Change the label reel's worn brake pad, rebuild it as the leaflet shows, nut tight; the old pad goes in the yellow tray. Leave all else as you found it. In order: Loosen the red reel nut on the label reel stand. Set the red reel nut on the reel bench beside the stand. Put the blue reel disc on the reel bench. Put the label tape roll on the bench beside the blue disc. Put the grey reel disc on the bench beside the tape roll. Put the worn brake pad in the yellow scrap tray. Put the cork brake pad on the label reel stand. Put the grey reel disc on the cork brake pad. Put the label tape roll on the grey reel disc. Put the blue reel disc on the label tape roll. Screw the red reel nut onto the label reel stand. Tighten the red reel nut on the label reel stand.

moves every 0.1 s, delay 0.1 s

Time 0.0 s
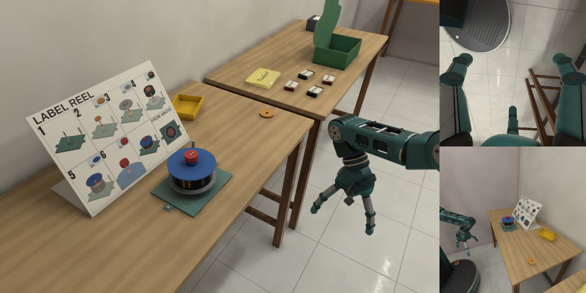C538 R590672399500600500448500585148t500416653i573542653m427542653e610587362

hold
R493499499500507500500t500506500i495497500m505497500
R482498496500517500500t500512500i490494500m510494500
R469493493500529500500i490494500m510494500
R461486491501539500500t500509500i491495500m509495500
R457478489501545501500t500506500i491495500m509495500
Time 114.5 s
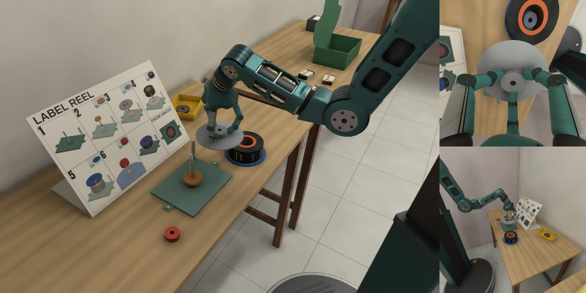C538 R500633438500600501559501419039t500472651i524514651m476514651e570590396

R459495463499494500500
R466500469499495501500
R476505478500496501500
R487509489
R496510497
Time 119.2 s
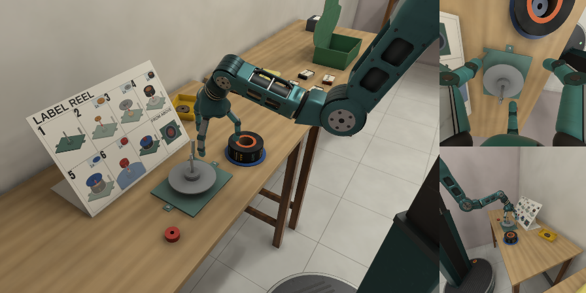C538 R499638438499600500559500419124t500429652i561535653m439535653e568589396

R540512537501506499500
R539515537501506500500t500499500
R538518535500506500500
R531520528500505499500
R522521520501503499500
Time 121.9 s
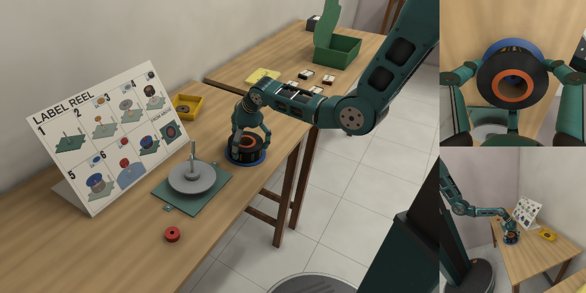C538 R524662459500600500548500412112t500436652i556532652m445532653e578591399

Rt500520501i465480496m530482497
R500494500t500524499i464479494m533481495
R500483500
R496468498500499500500i465479494m533481495
R491454492500498500500i465479494
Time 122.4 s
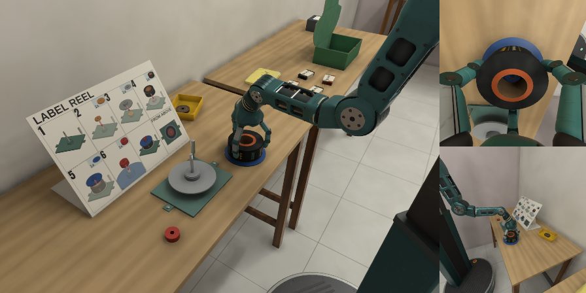C538 R524659459500600500548500412108t500437654i554531653m446531653e579591398

R482450484500497500500i465479494
R473455475499496500500i465479494
R465463469499495499500
R460470465500494499500
R458476463500493500500
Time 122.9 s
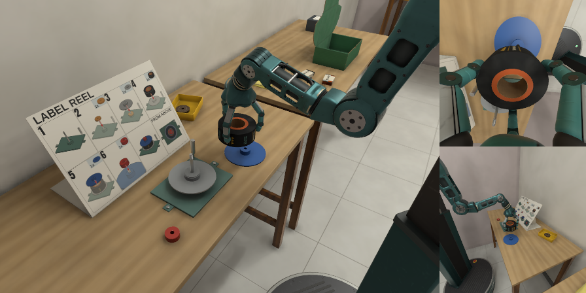C538 R514638450500600500553500415108t500437653i554531653m446531653e576591397

R457481461499493500500
R457486460499493500500i465478494m533480495
R456490459499493500500i465478494m533480495
R461495464500494500500i465478494m533480495
R468501472500495501500i466478494m533480495
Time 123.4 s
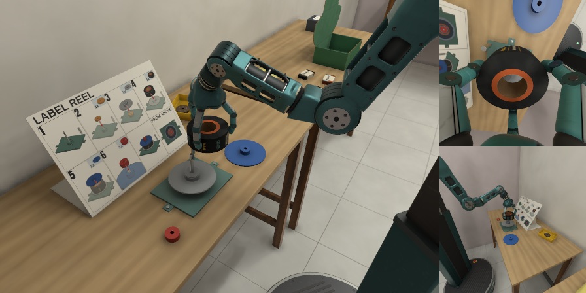C538 R492629430500600500563500422108t500437653i554531653m446531653e563587395

R481515482i466478494m533480495
R492533492i466478494m533480495
R499544499i466478494m533480495
R501545501i466478494m533480495
R501533501i466478494m533480495
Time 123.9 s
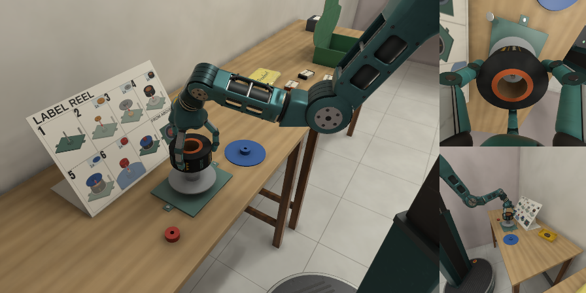C538 R482640422500600500566500425108t500437653i554531653m446531653e558586393

R501516500500500500500i466478494m532480495
Ri466478494m532480495
Ri466477494m532480495
Ri466477494m532480495
Ri466477494m532480495
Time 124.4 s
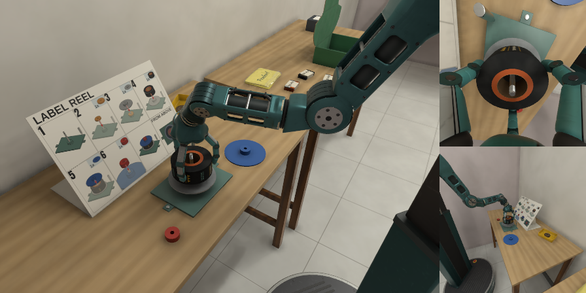C538 R482648422500600500566500425108t500437653i554531653m446531653e558586393

R500500501i466477494m532480495
Ri466477494m532480495
R500501500i466477494m532479495
R500503500i466477494m532479495
R500505500i466477494m532479495
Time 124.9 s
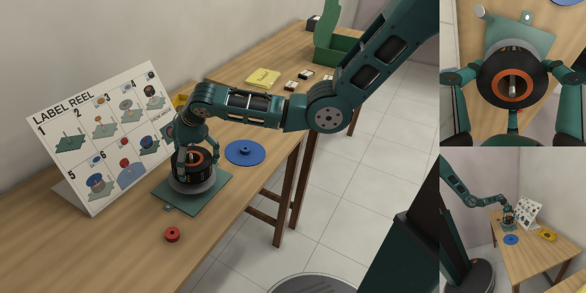C538 R482649422500600500566500425108t500437653i554531653m446531653e558586393

R500505500i466477494m532479495
R500505500i466477494m532479495
R500506500i466477494m532479495
R501507500i466477494m532479495
R500505500i466476494m532479495
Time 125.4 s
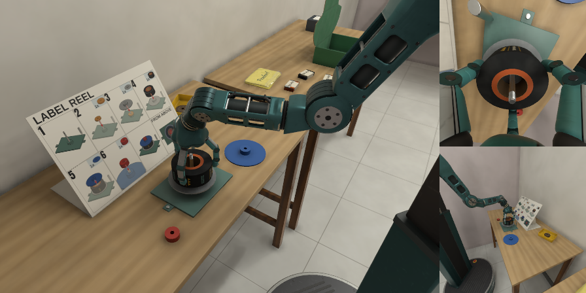C538 R483652422500600500566500425108t500437653i554531653m446531653e558585393

R500505500i466476494m532479495
R500503500i467476494m532479495
Ri467476494m532479495
Ri467476494m532479495
Ri467476494m532479495
R500501500t500519500i471480496m528482497
Rt500508500i488491500m512492500
Rt500499500i501500500m499500500
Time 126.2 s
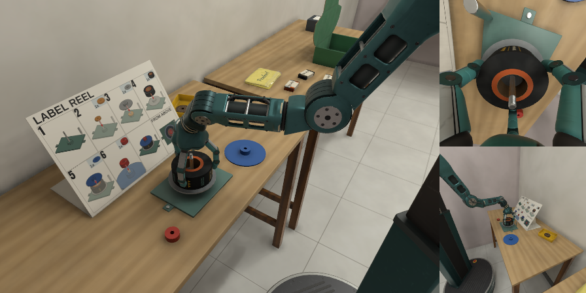C538 R482654422500600500566500425108t500437653i554531653m446531653e557585393

R500500500500501500500t500499500
R500499500t500498500i501501500m499501500
R500486500t500498500i501501500m499501500
R500468500t500495500i503502500m496502500
R500458501t500492500i508504500m492505500
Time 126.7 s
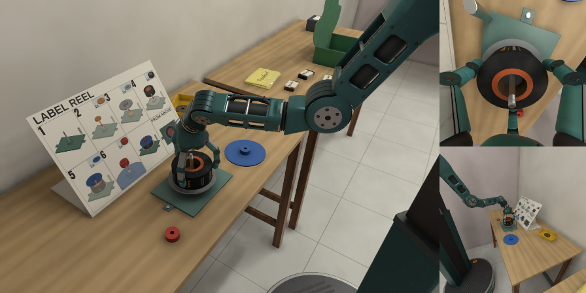C538 R483652422500600500565500424114t500434653i557533653m444532653e558586393

R501459500m493504500
R501473500t500497500i504502500m496502500
Rt500500499
R499499500
hold
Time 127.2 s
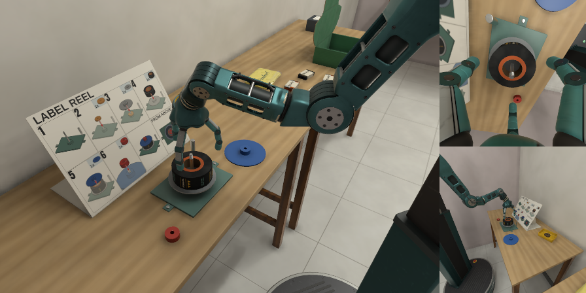C538 R483636422500600500565500424129t500427653i563537653m437536653e558586393

hold
Rm500500499
R501499500t500505500i497498499m502499499
R500498500t500510500i492495500m507496500
R503497503t500511500i490494500m510494500
R511495510500502500500t500508500i489494500m511494500
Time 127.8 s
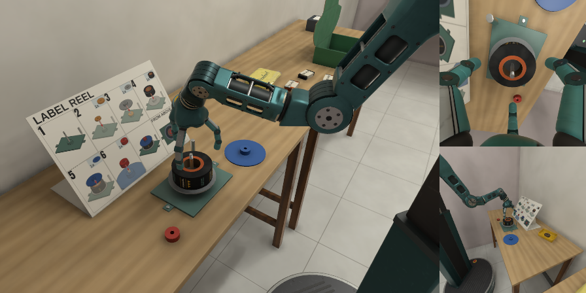C538 R483636422500600500565500424122t500432652i560535652m439535652e558586393

R522496520500503500500t500505500i490494500m510494500
R533501530500505500500t500504500i490494500m510494500
R540507537500506500500t500505500i490494500m510494500
R543512540500506500500t500507500i490494500m510494500
R542514540500506500500t500508500i490494500m510494500
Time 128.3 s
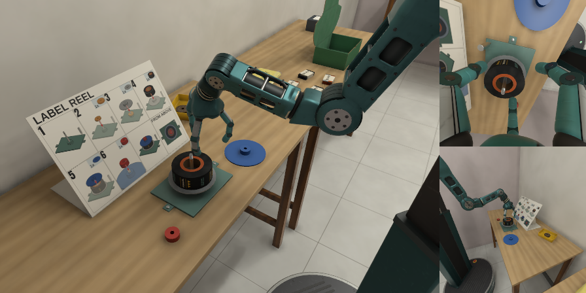C538 R495636433500600500560500420091t500442652i545526652m455526653e566589395

R541518538500506500500t500508500i490494500m510494500
R540522537500506500500t500510500i491495500m510494500
R539526536501506499500t500512500i496497500m504497500
R535531532501506499500t500512500i496498500m504498500
R526536524501504500500t500501500i497498500m503498500
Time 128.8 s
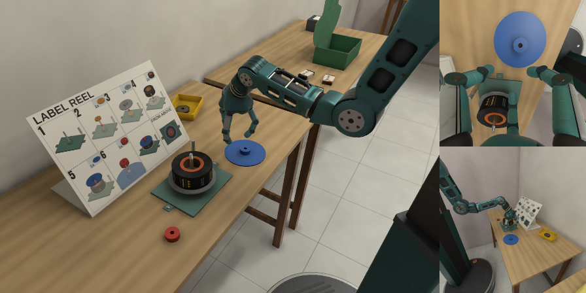C538 R518647455500600500551500414060t500458652i532518653m468518653e578591398

R517535515501502500500t500507498i486492496m513492496
R508525507t500504500i499500500m501499500
R501513502t500509499i493496498m507496498
Rt500502501i506503502m494503502
R500501499500500500500
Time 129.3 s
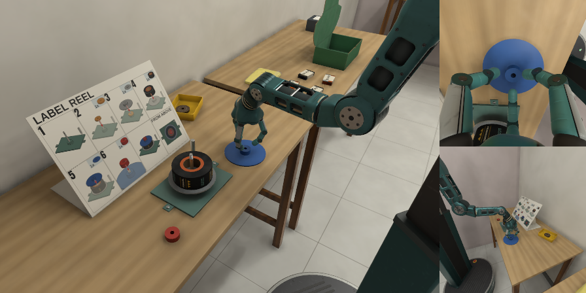C538 R524660460500600500548500412045t500466652i525515651m475515651e578591399

Rt500498501
hold
R500502500
R500509499
R500514498
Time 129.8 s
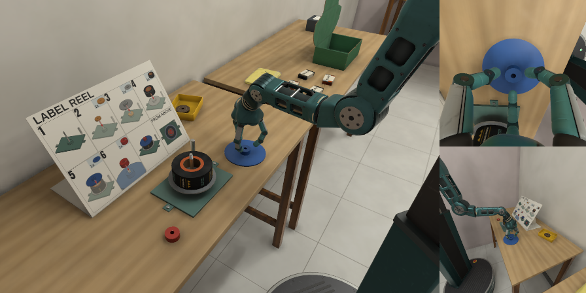C538 R524661460500600500548500412051t500466653i529517653m471517653e578591399

R500514499
R500510500
hold
hold
R500500500
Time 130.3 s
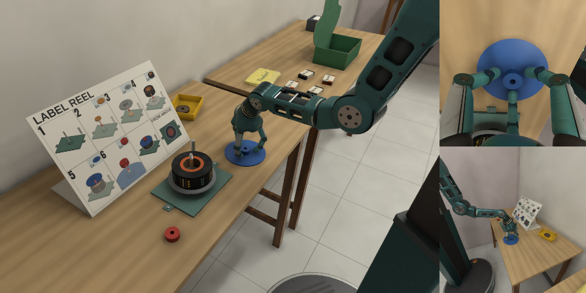C538 R524666459500600500548500412051t500466653i529517653m471517653e578591399

hold
Rt500505500i496498500m504498500
Rt500510500i491495500m509495500
Rt500505499i493496498m507496498
Rt500501500i499499500m501499500
Rt500504500i497498500m503498500
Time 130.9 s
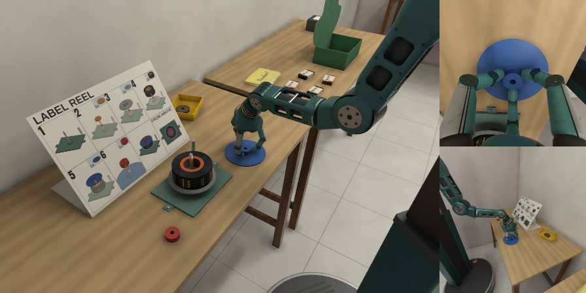C538 R524666459500600500548500412036t500473652i522513652m478513652e578591399

Rt500508498i491495497m509495497
Rt500517493i479488490m521488490
Rt500521490i474485484m525485485
R500498500t500513494i483490491m516491492
R500494500t500510496i486492494m513492494
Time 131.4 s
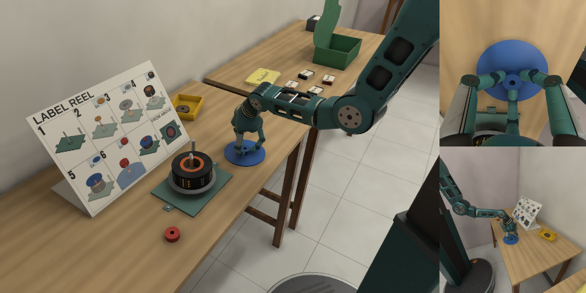C538 R524666459500600500548500412029t500477651i519511651m481511651e578591399

R499486499t500511495i486492493
R495472496t500512495i485491493m514492493
R489461490500499500500i484490492m516491492
R482457483500497500500t500514494i482489490m518490491
R475459476500496500500t500516493i480488489m519489489
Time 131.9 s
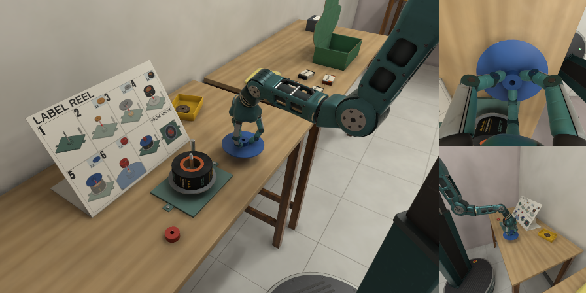C538 R521654457500600500549500413029t500477651i520511652m481511651e579591398

R469463472500495500500
R466467470499495500500t500515493i481488489
R464472468499495499500
R462476467499494499500
R461480465499494500500
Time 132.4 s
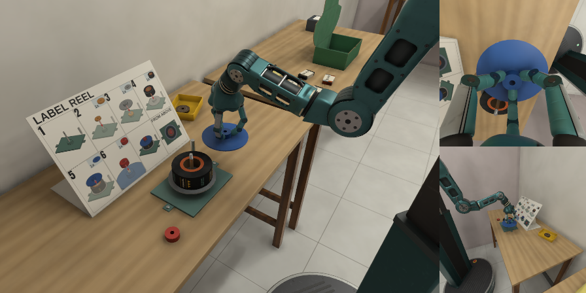C538 R505637442500600500556500417029t500477651i520511651m481511651e573590396

R461483464500494500500
R461488464500494500500
R464494467499494500500
R473502476499496501500
R483509485500497501500
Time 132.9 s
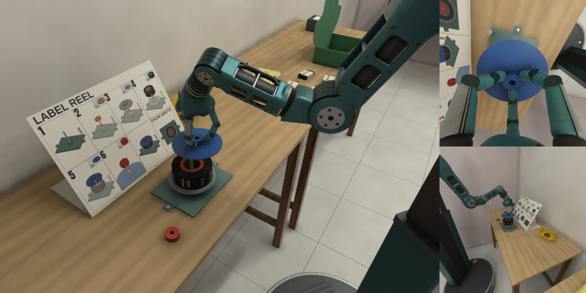C538 R485631424501600500565500424029t500477651i520511651m481511651e560586394

R494512494
R499510498
hold
hold
hold
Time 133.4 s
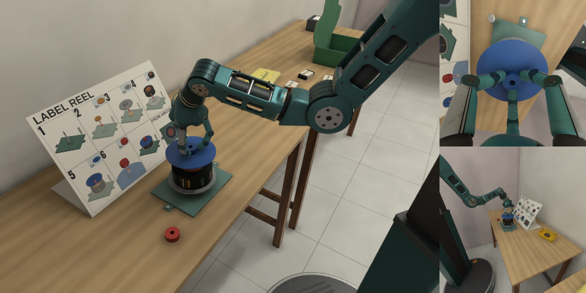C538 R482635422500600500566500425029t500477651i520511651m481511651e558586393

R500500500
R500502501
R501503501
R501504501i481488489m518488490
R501505500i481487489m518488490
R500506500
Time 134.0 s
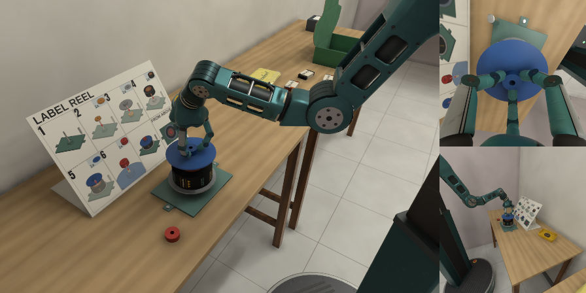C538 R483636422500600500566500425029t500477651i520511651m481511651e558586393

R500506499i481487489m518488490
R500506500i481487489m518488490
R501506500i481487489m518488490
R501506500i481487489m518488490
R500506500i481487489m518488490
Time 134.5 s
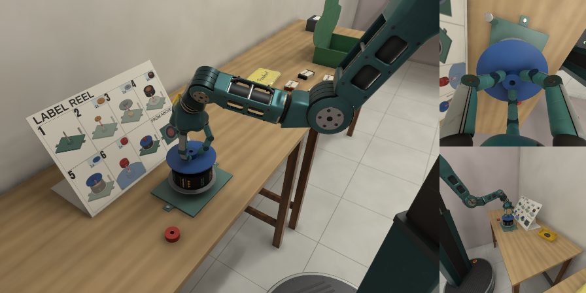C538 R483640422500600500566500425029t500477651i519511651m481511651e558586393

R500506500i481487489m518488490
R500505500i481487489m518488490
R500500500t500516493i481487489m518488490
Ri481487489m519488490
Ri481487489m519488489
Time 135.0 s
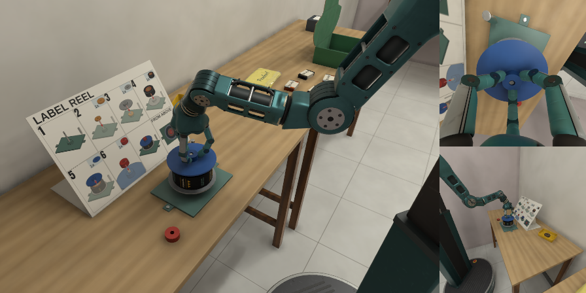C538 R483641422500600500566500425029t500477651i519511651m481511651e559586393

Ri481487489m519488489
Ri481487489m519488489
Ri481487489m519488489
Ri481487489m519488489
R500501500i481487489m518488489
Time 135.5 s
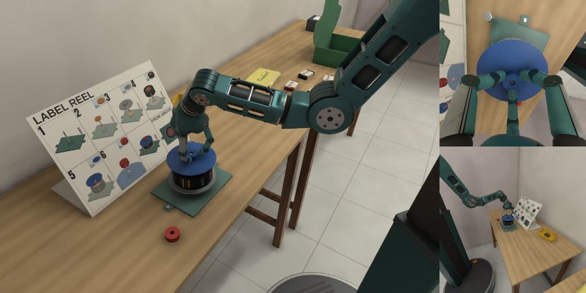C538 R483641422500600500566500425029t500477651i519511651m481511651e559586393

R500504500i481487489m518488489
R501506500t500515493i481487489m518488489
R501506500i481487489m518488490
R500505500t500516493i481487489m518488490
R500506500i481486488m519487489
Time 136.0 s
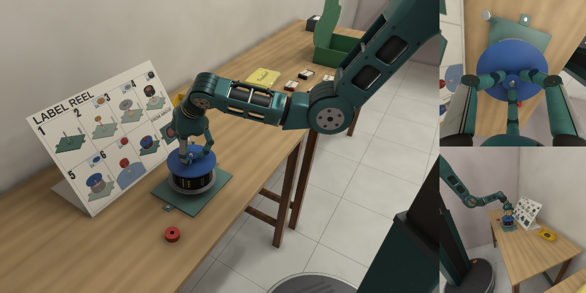C538 R483643422500600500566500425029t500477651i519511651m481511651e559586393

R500506500i481486489m519487489
R500505500i481486489m518488490
Ri481486489m518488490
Ri481486489m518488490
Ri481487489m518488490
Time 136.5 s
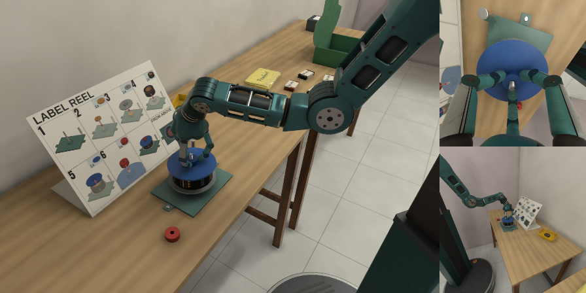C538 R483645422500600500566500425029t500477651i519511651m481511651e559586393

Ri482487489m518488490
Rt500510496i488491494m512492494
Rt500502499i497498499m503498499
R500500500500501500500t500499500i501500500m499500500
R500499500t500499500i501501500m499501500
R500495500t500498500i501501500m499501500
R500483500t500498500i502501500m498501500
R500476498t500493500i506504500m493504500
R498480490t500492500i508505500m491505500
